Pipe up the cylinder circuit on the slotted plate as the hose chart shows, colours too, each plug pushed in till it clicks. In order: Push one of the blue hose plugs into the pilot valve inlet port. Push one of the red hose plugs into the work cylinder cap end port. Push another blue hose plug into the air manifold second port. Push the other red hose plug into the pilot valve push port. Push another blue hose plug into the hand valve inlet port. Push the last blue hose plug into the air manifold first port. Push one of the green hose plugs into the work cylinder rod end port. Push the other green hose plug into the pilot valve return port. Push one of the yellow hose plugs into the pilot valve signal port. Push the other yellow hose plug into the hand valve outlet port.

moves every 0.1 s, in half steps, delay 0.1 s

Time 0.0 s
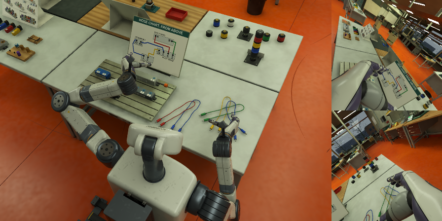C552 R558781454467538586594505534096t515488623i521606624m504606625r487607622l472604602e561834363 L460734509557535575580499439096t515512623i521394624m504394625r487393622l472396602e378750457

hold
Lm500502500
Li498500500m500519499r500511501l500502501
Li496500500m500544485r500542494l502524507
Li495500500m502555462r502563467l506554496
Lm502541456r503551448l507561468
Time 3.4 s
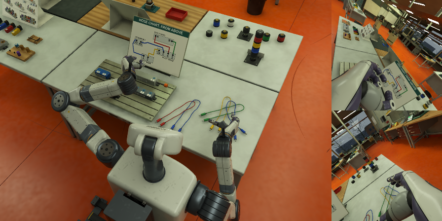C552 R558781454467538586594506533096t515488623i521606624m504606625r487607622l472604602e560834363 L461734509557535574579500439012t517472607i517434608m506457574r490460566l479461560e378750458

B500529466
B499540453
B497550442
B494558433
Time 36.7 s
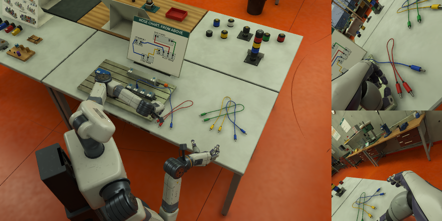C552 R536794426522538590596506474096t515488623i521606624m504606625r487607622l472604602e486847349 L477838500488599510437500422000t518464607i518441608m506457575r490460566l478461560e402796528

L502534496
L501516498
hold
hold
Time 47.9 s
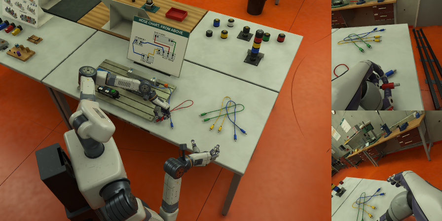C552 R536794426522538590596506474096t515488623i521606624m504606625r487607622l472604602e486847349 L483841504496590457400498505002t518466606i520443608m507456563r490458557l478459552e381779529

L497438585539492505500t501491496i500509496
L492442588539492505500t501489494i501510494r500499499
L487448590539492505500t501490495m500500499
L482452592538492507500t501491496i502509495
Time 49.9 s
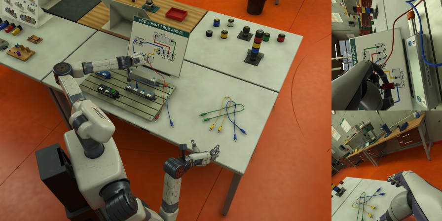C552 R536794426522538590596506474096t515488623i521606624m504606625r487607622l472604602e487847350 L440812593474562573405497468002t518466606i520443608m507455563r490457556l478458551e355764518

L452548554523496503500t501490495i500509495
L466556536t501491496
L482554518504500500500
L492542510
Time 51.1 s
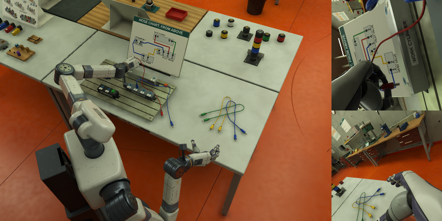C552 R536794426522538590596506474096t515488623i521606624m504606625r487607622l472604602e487847349 L430826604470549582406501466002t518466607i518443608m507455563r490457556l478458551e357766520

L504510502513502501500
L502508501512502503500
L503508499510502502500
L503508499
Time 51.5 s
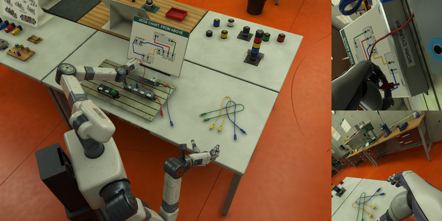C552 R536794426522538590596506474096t515488623i521606624m504606625r487607622l472604602e487847349 L431828605471542586406502467002t518466607i518443608m507455563r490457556l478458551e359767520

L500510500
L499510502
L498510499
L495508496
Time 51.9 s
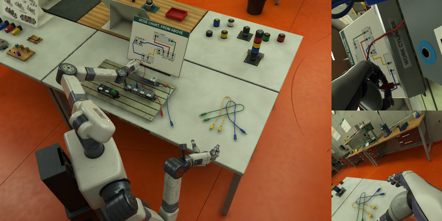C552 R536794426522538590596506474096t515488623i521606624m504606625r487607622l472604602e487847349 L431830605471541587406503467002t518466607i518443608m507455563r490457556l478458551e359767521

L490506492
L492506494
L496508498
hold
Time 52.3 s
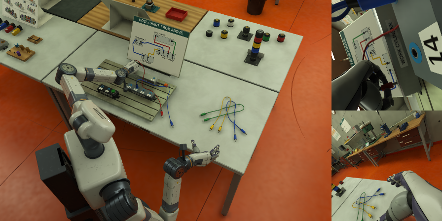C552 R536794426522538590596506474096t515488623i521606624m504606625r487607622l472604602e487847349 L430831604471541587406503467002t518466607i519443607m507455563r490457556l478458551e359767520

Lt501489495i502510495
Lt502487493i503512493
Lt502485492i503514492
Lt502484491i503515491
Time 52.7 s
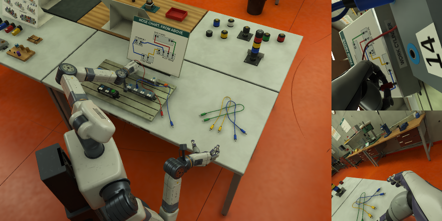C552 R536794426522538590596506474096t515488623i521606624m504606625r487607622l472604602e487847349 L430831604471541587406503467001t517465606i519443607m507455563r490457556l478458551e359767520

Lt503483490i504517490
Lt503482490i504517489
hold
Li504518489
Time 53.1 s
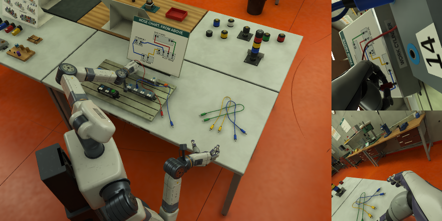C552 R536794426522538590596506474096t515488623i521606624m504606625r487607622l472604602e487847349 L430831604471541587406503467001t517465606i519443607m507455563r490457556l478458551e359767521

hold
hold
hold
hold
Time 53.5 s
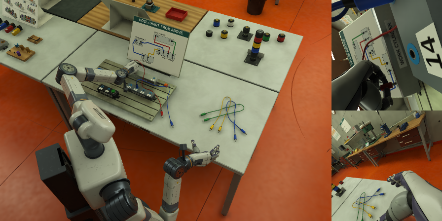C552 R536794426522538590596506474096t515488623i521606624m504606625r487607622l472604602e487847349 L430831604471541587406503467001t517465606i518443608m507455563r490457556l478458551e359767521

hold
hold
hold
Lt504483491i504518487
hold
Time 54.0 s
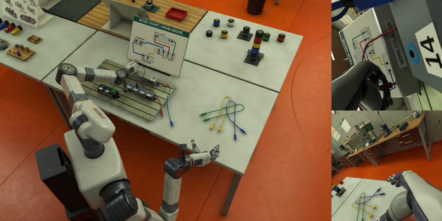C552 R536794426522538590596506474096t515488623i521606624m504606625r487607622l472604602e487847349 L430831604471541587406503467001t516465605i518443608m507455563r490457556l478458551e359767521

hold
hold
hold
hold
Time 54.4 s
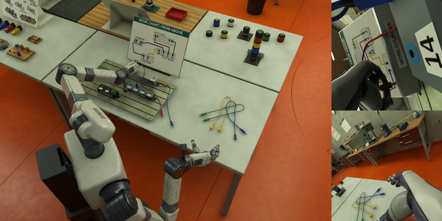C552 R536794426522538590596506474096t515488623i521606624m504606625r487607622l472604602e487847349 L430831604471541587406503467000t517465605i519444608m507455563r490457556l478458551e359767520

hold
hold
hold
hold
hold
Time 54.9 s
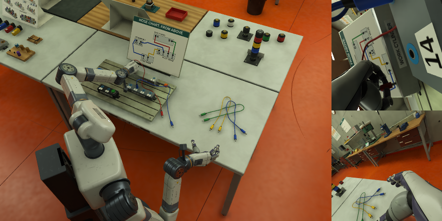C552 R536794426522538590596506474096t515488623i521606624m504606625r487607622l472604602e487847349 L430831604471541586406503467001t516465606i519443608m507455563r490457556l478458551e359767520

hold
hold
hold
hold
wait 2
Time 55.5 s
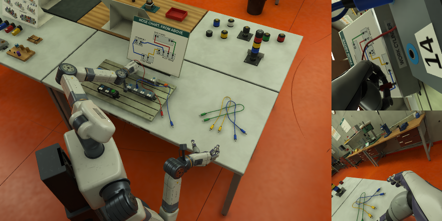C552 R536794426522538590596506474096t515488623i521606624m504606625r487607622l472604602e487847349 L430831604471541586406503467001t516465606i519443608m507455563r490457556l478458551e359767520

hold
Lt504485493i503516489
Lt504487494i503515490m500500499
Lt504488495i502514491
Lt504485493i503516489
L497502501t505480489i504519485m500500501
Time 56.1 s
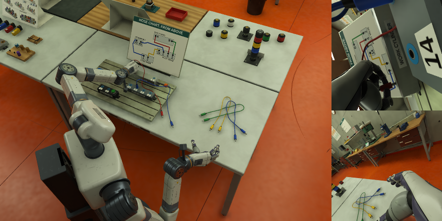C552 R536794426522538590596506474096t515488623i521606624m504606625r487607622l472604602e487847349 L430831604471541586406503467001t517466606i520443608m507455562r490457556l478458551e359767520

L497504501501500498500t505476486i504523482
L496508500502500496500t505479488i504521484
L497514501502500494500t506477486i506522482
L496520500502500494500t506474484i506524480m500500499
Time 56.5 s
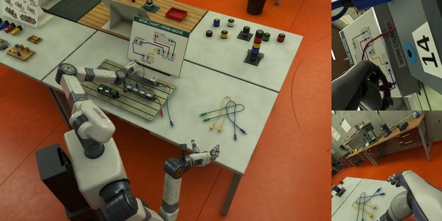C552 R536794425522538590596506474096t515488623i521606624m504606625r487607622l472604602e487847349 L430831604472541587406505467001t516465606i519444608m507455563r490457556l478458551e359767521

L496526500501500492500t506473483i506525479
L495526502501500492500t505473481i506525480
L493530501501500492500
L493532501t506474482
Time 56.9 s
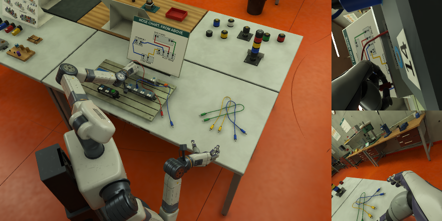C552 R536794425522538590596506474096t515488623i521606624m504606625r487607622l472604602e487847349 L429833604474541588406511467000t515464605i518443607m507455562r490457556l478458551e360768521

L492534503501500498500
L492532503
L492522503
L497508501496500505500
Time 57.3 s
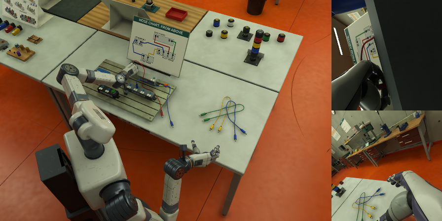C552 R536794425522538590596506474096t515488623i521606624m504606625r487607622l472604602e487847349 L429835604475540588406514467000t512462604i518441607m507455562r490457556l478458551e360768521

L504492500495500511500
L507490499495500511500
L507492499
Lt507477483
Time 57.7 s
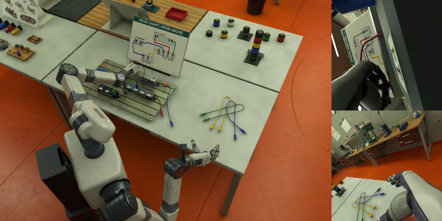C552 R536794426522538590596505474096t515488623i521606624m504606625r487607622l472604602e487847350 L429834604473541587406508467000t514462604i519441608m507455562r490457556l478458551e360768521

Lt507477484i506526481
L503494499t506476482i506527480
L501498498
hold
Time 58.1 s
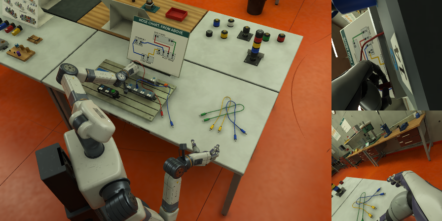C552 R536794426522538590596505474096t515488623i521606624m504606625r487607622l472604602e487847350 L429834604473541587406508467000t514462605i519442608m507455562r490457556l478458551e360768521

hold
L501498498
R499500497 Lt505482488i504521487
L503496499t501494497i501507497
L504494500t500501500i500499500
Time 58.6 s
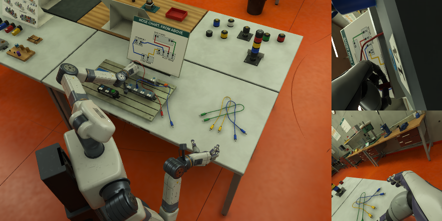C552 R536794426522538590596506474096t515488623i521606624m504606625r487607622l472604602e487847349 L430834604473541587406508467000t514463605i519442608m507455562r490457556l478458551e360768521

L504494500t500503500i500497499
Lt500505501i500495499m500500501
Lt501508501i499492499m500501505r500503503l500501501
Lt503508502i499494500m500501506r500502506l501502505
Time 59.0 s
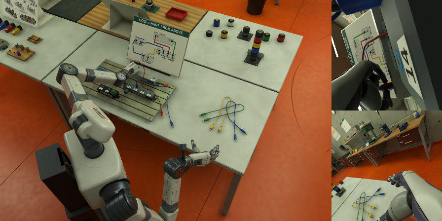C552 R536794425522538590596506474096t515488623i521606624m504606625r487607622l472604602e487847349 L430833604473541587406508467008t514469606i518436607m507456564r490458556l478458551e360768521

Lt503504500i499498500m500500506r500501505l500502504
Lm500500506r500500503l501501506
L498500499t501499499m500500505r500500502
L500496496t500499500m500501504r500500502l501501504
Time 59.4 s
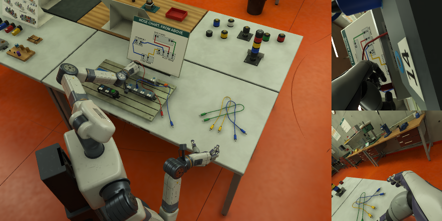C552 R536794425522538590596506474096t515488623i521606624m504606625r487607622l472604602e487847349 L430833604473541587406508467013t517473606i517434607m507456572r490460562l479460557e360768521

L505482483r500500502l500500502
L512466466r500500502l500500501
L519446449498500499500r500500502
L526436442494500498500r500500502
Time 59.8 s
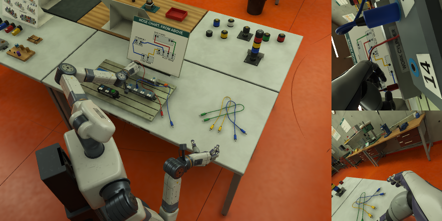C552 R536794426522538590596506474096t515488623i521606624m504606625r487607622l472604602e487847349 L432828598473542587406508467012t517473606i517434607m507457574r490460565l478461559e357766519

L531436441484502496500
L532446442476502495500
L537454442469502492500
L542460435463502489500
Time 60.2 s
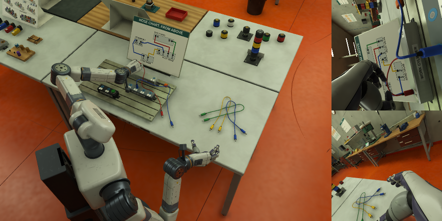C552 R536794425522538590596506474096t515488623i521606624m504606625r487607622l472604602e487847349 L439817586476554580406507467012t517473606i517434607m507457574r490460566l479461559e353763516

L548468431461502490500
L549476427461502490500
L552486426459502490500
L551492428460502488500
